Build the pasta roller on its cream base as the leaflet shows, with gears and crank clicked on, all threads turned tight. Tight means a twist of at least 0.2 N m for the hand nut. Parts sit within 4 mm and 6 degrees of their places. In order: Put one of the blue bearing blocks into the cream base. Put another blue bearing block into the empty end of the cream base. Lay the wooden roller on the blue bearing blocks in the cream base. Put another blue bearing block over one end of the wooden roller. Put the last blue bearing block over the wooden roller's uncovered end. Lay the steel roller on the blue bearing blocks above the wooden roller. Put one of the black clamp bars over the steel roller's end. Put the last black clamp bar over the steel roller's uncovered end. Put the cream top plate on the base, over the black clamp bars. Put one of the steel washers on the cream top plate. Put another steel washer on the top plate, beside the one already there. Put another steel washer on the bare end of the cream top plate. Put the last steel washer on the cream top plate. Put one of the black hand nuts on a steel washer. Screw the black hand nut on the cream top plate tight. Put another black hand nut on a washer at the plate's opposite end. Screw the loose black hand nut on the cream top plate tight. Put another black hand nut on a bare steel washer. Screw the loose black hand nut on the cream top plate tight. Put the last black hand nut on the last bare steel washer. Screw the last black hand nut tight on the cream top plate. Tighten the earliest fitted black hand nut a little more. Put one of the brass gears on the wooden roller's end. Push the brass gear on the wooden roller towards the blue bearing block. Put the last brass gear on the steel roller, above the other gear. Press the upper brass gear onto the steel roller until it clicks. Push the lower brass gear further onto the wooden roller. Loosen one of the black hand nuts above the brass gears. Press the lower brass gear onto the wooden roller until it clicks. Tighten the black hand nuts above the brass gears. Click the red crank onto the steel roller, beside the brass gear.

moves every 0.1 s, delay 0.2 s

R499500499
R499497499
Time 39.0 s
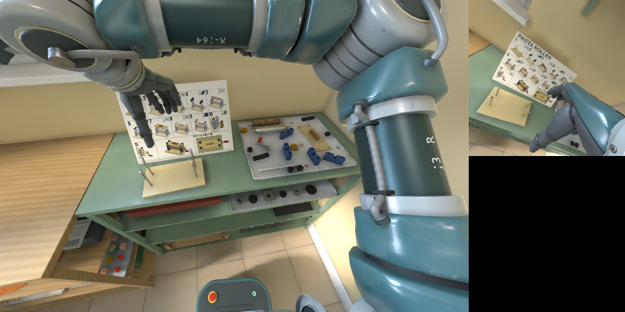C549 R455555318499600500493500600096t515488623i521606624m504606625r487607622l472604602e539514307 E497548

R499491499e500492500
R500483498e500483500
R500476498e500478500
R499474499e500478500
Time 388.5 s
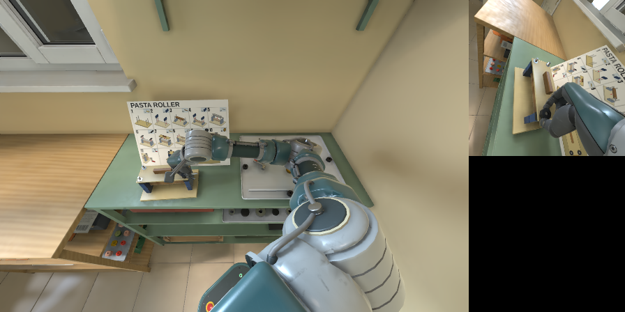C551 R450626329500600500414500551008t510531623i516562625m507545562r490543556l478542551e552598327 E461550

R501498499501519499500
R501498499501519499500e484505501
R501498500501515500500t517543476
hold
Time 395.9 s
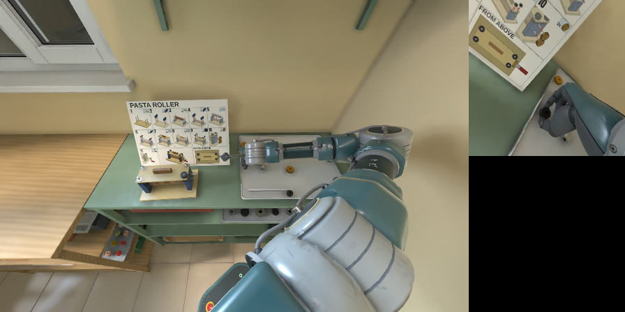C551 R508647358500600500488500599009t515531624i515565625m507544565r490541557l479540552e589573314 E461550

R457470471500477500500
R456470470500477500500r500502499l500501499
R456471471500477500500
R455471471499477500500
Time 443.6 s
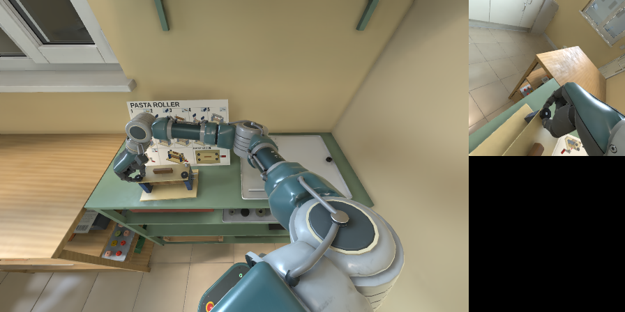C551 R408626324500600500406500465006t507532623i517562624m507545563r490543556l478542551e511587333 E461550

R500501499501519500500
R500501500501520500500e503499501
R500501500501519500500t521542476i507461478
R500500500500514500500
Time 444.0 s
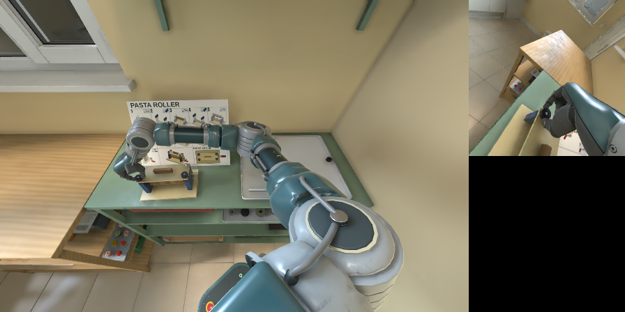C551 R408626324499600500400499492006t507532623i517563624m507545563r490543556l478542551e514587334 E461550

R500500500500510500500t522542475
R500500500501508500500
R500500499501507499500
R500501499500507499500
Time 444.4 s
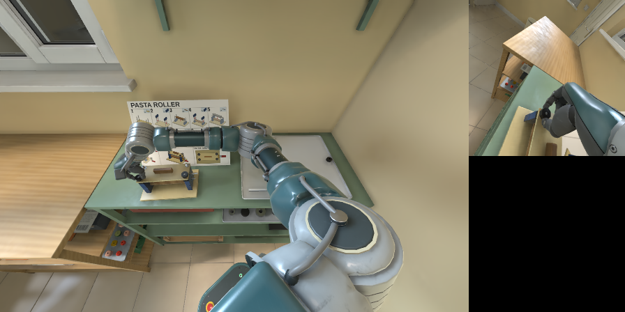C551 R408626324499600500401499512006t508532623i517563624m507545563r490543556l478542551e514587334 E461550

R500500499500507500500
R500500499500507500500
R500500499501507500500
R500500499501507500500
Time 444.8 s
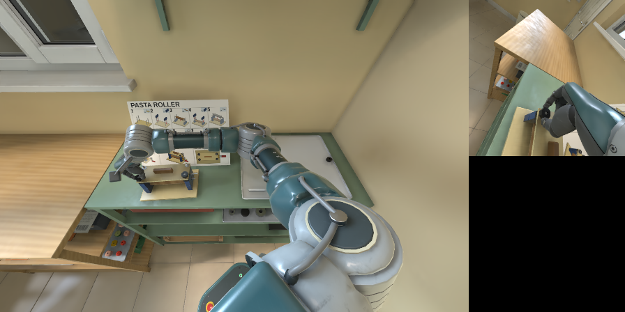C551 R408626324499600500402499521007t509532623i517563625m507545563r490543556l478542551e514588333 E461550

R500500499500507500500
R500500499500508500500
R501500499501508500500
R501500499501507500500
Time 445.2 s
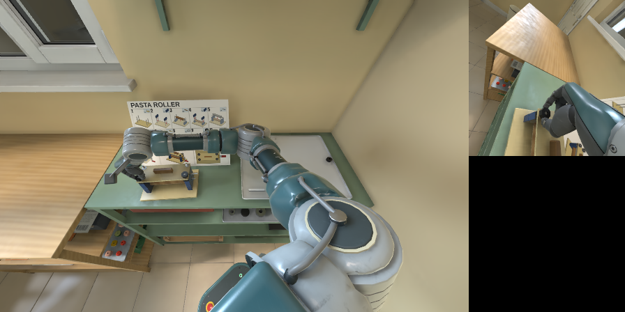C551 R408626324499600500404499530007t509532623i517563625m507545563r490543556l478542551e513589333 E461550

R500500499500507499500
R500500499500508499500
R501500499500508500500
R501500499501508500500
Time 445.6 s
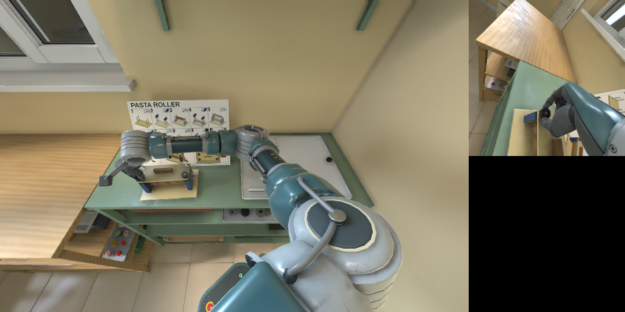C551 R408626324499600500408499538006t509533623i517563625m507545563r490543556l478542551e512589332 E461550

R501500499501507500500
R501500499500507500500
R501500499500508500500
R500500499500508499500
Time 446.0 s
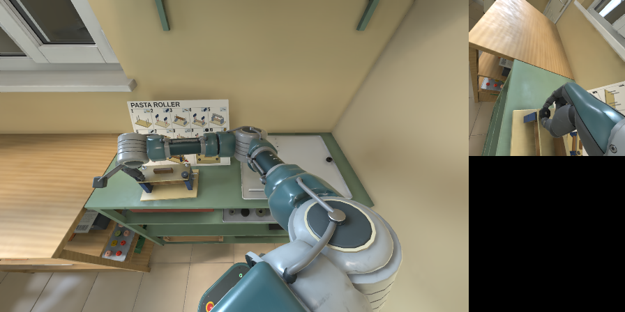C551 R408626324499600501412499547006t509533623i517563625m507545563r490543556l478542551e511590332 E461550

R500499499500498500500
hold
hold
hold
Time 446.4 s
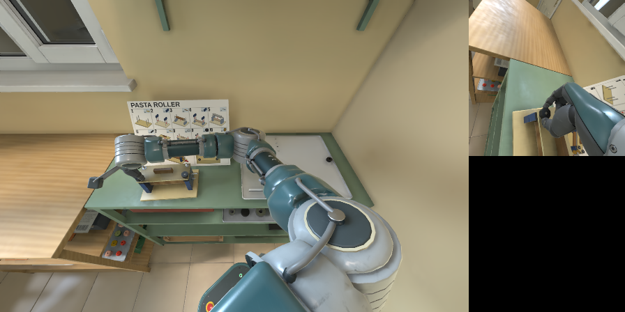C551 R408626324499600500413499550006t508533623i517563625m507545563r490543556l478542551e511590332 E461550

hold
Rt515529487i503471487
Rt504507498i500493498
Rt500499500i500501500
Rt500499500i499502500
Rt501499500i499502500
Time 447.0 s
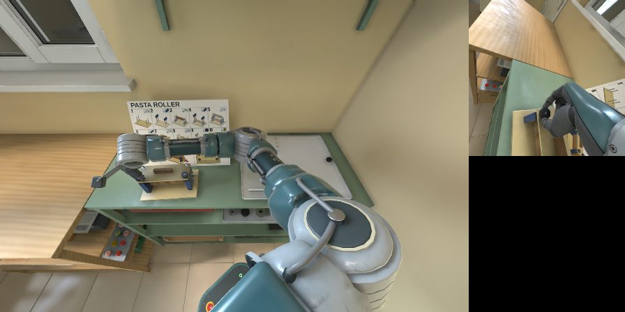C551 R408626324499600500413499548007t509532623i518563625m507545563r490543556l478542551e511590331 E461550

R500500498t501498500i500502500
Rt503491500i500506500m500499503r500499502l500499501
Rt505491501i499508500m500499507r501497503l501497503
Rt505494501i498506500m500498507r500498506l501498505
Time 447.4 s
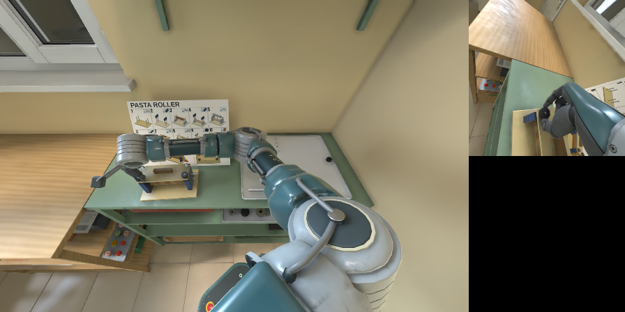C551 R408626324499600500413499549011t508530623i517567625m507545563r490543556l478542551e511590331 E461550

Ri498501500m500499507r500499504
R500497499t503500501i499501500m499500506r500500507l500500506
R502488499t502507499i500494499m499501503r500500504l500500504
R509481498t501500500i500498500m500501502r500500503
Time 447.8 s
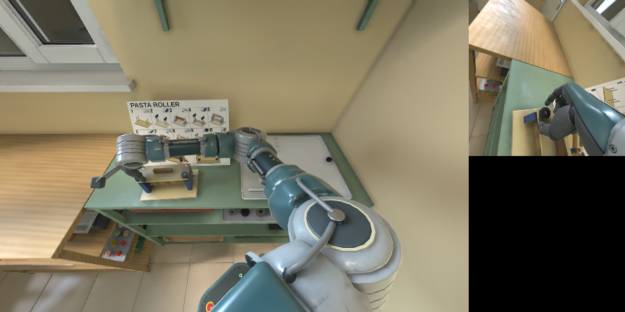C551 R408626324499600500413499549022t513522624i516574625m507543570r490540561l479539555e511591331 E461550

R525482498500499500500t500507499i500493499m500500499l501500500
R540487498500498500500t500497501i500501501m500500501r500500501l501500500
R549492498500497500500i499501501
R551495497m500500501
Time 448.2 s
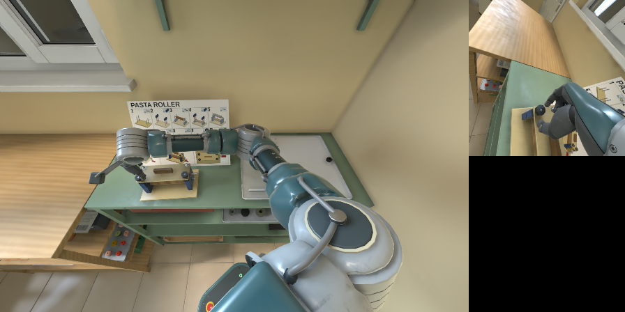C551 R413620324499600500413499549017t515525624i516570625m506544574r490540565l478539559e515588333 E461550

R551497497499498499500t500498500e552491502
R550497497499497499500
R546498498500497499500
R540498498500498499500
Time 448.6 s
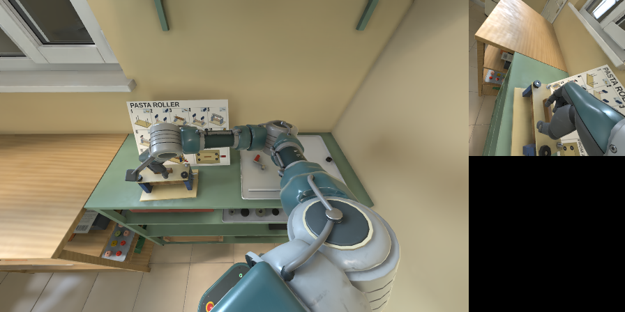C551 R434617324498600500411499546020t515522625i515572626m506543574r490540566l479539559e535586335 E461550

R529498498
R519498498499499500500
R508499498
hold
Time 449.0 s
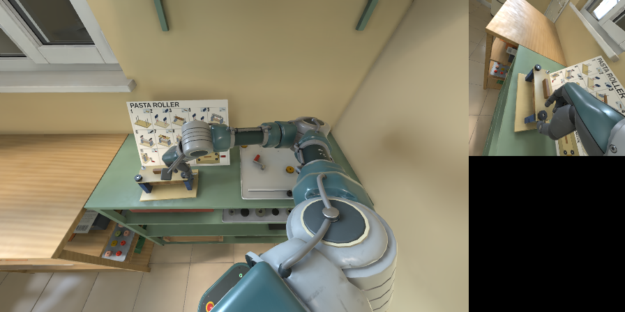C551 R451616324499600500410499543021t515522624i515572626m506543574r490540566l479539559e554582333 E461550

hold
R500500499
hold
hold
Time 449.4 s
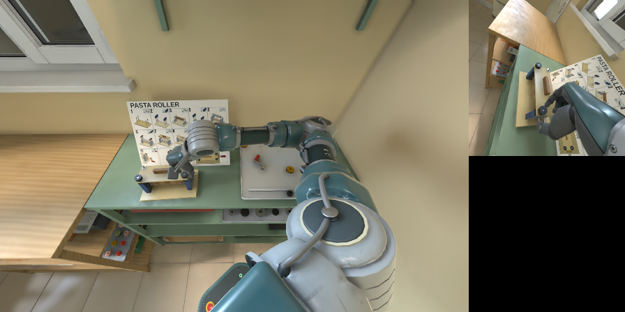C551 R453616324499600500409499542021t515522624i515572626m506543574r490540566l479539559e557581333 E461550

R499499498501499499500
R499499499501497499500e500504499
R499499499500496499500e501509497
R500500499499496499500e501511496
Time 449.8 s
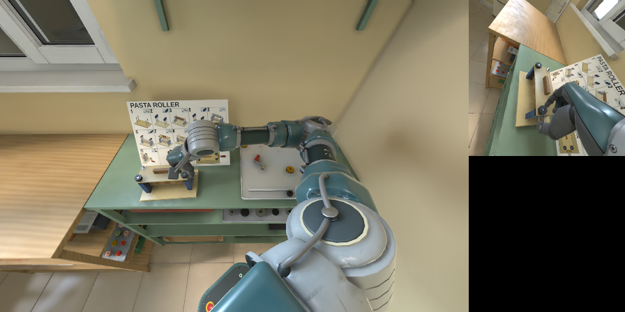C551 R454616324499600500409499542021t515522624i515572626m506543574r490540566l479539559e556581333 E461550

R500500499500495500500e500514494
R500500499500494500500e501517493
R501500500500494499500e500517493
R503500501499494499500e501519491
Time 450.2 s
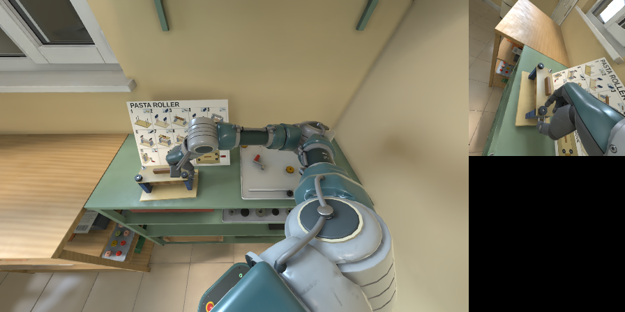C551 R454616324500600500407500536021t515522624i515572626m506543574r490540566l479539559e556586331 E461550

R505501502499493500500e503522488
R507503504499492500500e504524486
R510504505498492500500e505525484
R514506507498492500500e506525481
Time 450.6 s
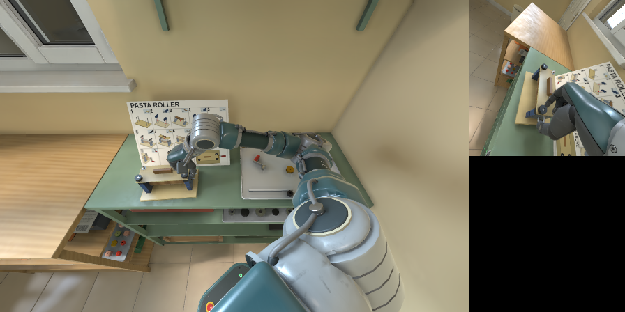C551 R455617326501600499404501527021t515522624i515572626m506543574r490540566l479539559e556594327 E461550

R518508508498492501500e508526478
R522510509498493501500e510526475
R526512510498493501500e511525473
R531514510498494501500e513524470
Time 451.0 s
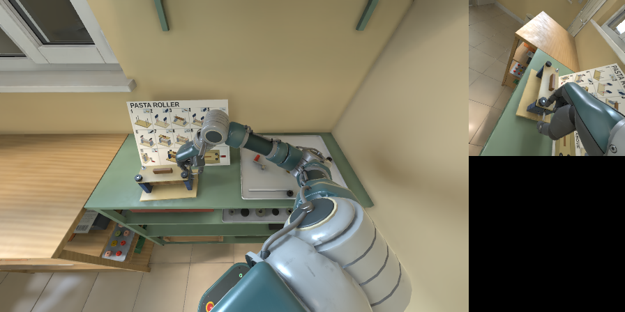C551 R461619329500600496401501515021t515522624i515572626m506543574r490540566l479539559e559605319 E461550

R537516510498494502500e515522467
R542518509498495502500e516519465
R546520508499496502500e517516464
R550520506499496501500e518513463
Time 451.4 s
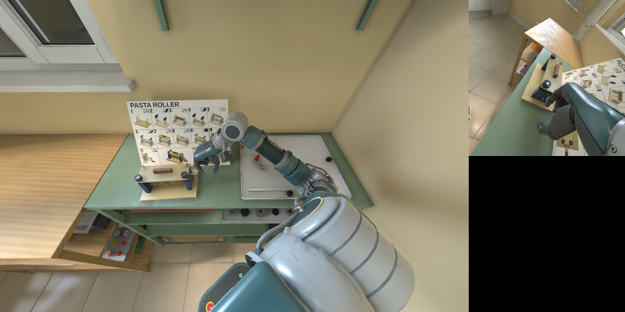C551 R475626334498600492400499506021t515522624i515572626m506543574r490540566l479539559e564615307 E461550

R554520503500497501500e518510463
R557520500500498501500e519507462
R559518497501498500500e519504463
R559515495502498500500e519500464
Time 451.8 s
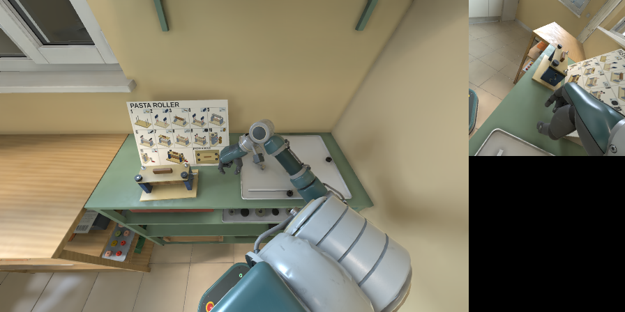C551 R497635337496599491400496502021t515522624i515572626m506543574r490540566l479539559e572622290 E461550

R559513492e518497466
R557511490502499499500e517495467
R554508488503499498500e516493470
R550505487503499498500
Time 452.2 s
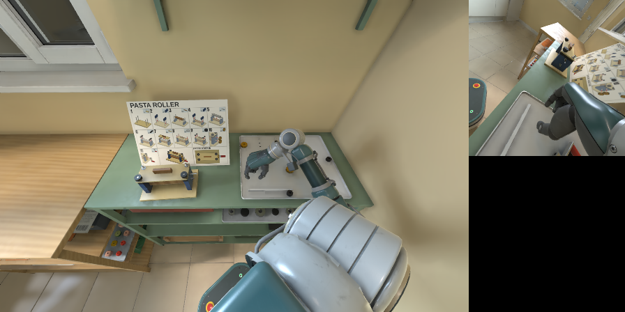C551 R523642336495600492400495500021t515522624i515572626m506543574r490540566l479539559e580622274 E461550

R546502487502499498500
R540501488502499498500
R534500489502500498500
R528499490502500498500
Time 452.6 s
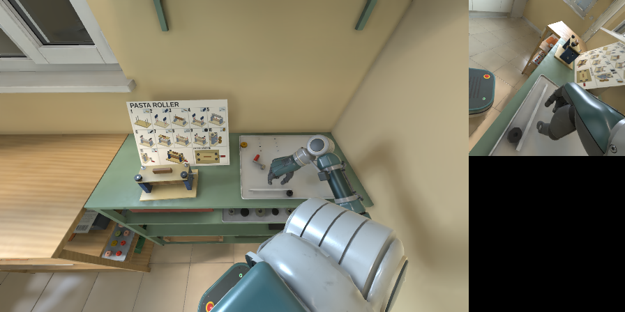C551 R546645331497600496400497498021t515522624i515572626m506543574r490540566l479539559e586619261 E461550

R521498492
R514498495501500498500
R507499497
hold
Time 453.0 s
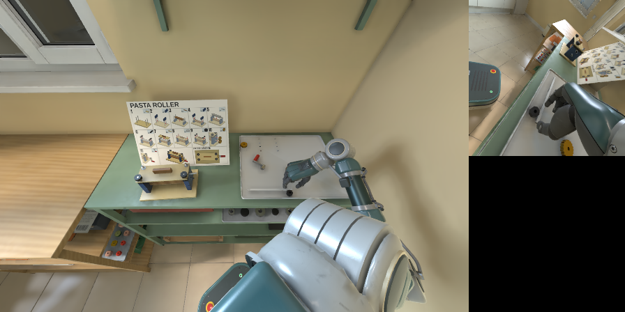C551 R559645327499600499400499498021t515522624i515572626m506543574r490540566l479539559e589617255 E461550

hold
hold
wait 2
R498500501
hold
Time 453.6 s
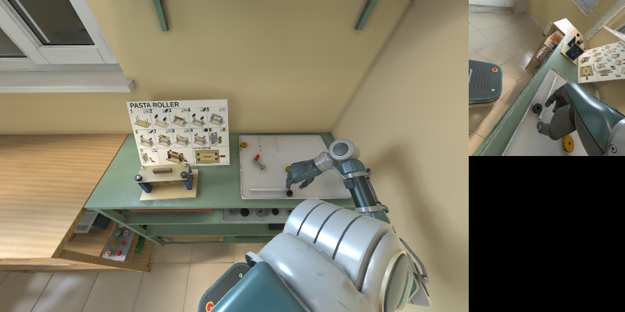C551 R561644326500600500400500498021t515522624i515572626m506543574r490540566l479539559e590616253 E461550

R498500500
hold
hold
hold
hold
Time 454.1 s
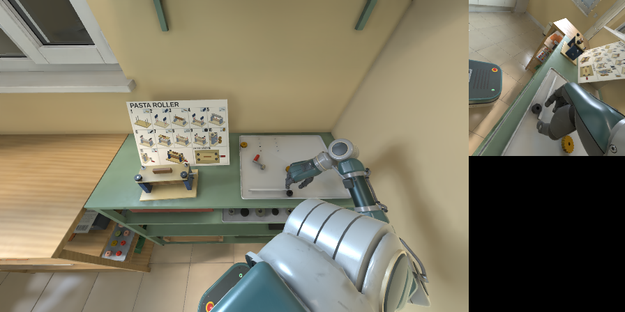C551 R561644327500600500400500498021t515522624i515572626m506543574r490540566l479539559e590616254 E461550

hold
R493505495500498500500e505494496
R487511490500496501500t500503500i500495499e508490491
R490517491t500509500i500493499e504495492
R496519496t500511500
R499513499t500505500i500495500
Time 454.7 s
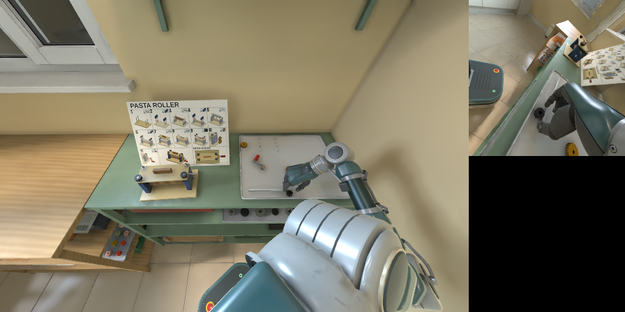C551 R558648324500600500400500495018t515523624i515570625m506543574r490540566l479539559e591614252 E461550

Rt500500499i500499500
R499500500t500504498i501494498m500500499r500500499
Rt501510497i502489497m500500497r500500497l500500497
Rt501513496i502487496
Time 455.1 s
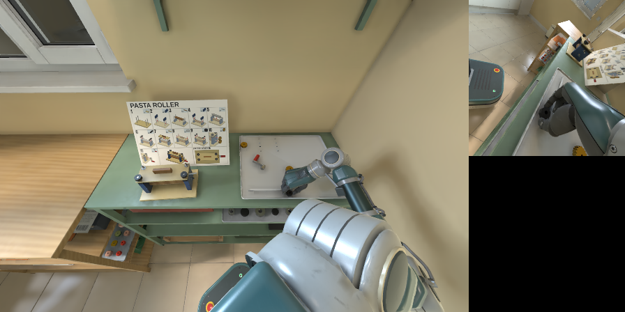C551 R557652324499600500400499495011t515529624i515566625m506543574r490540566l479539559e591615250 E461550

Rm500500497r500500497
Rt501513497m500500497r500500497l501501498
Rm500500497l501501498
R498498500m500500497r500500497l501501498
